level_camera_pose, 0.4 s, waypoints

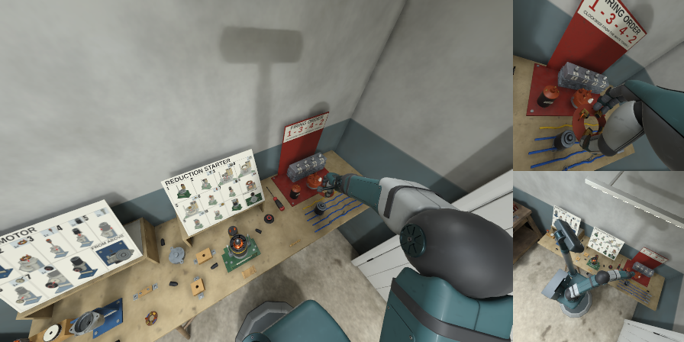R 324 664 442, 3 100 1, 20 -1 98, 51, tips 16 18 124, 25 82 124, 7 88 126. Base. Head 62 50. Camera 961, 0 77 64, 100 0 0
R581666360503600501520499598051t500500500i500500500m500500500 B500500500 E500500

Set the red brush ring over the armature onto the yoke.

R581666360503600501520499598037t500520495m500484497 B371500499
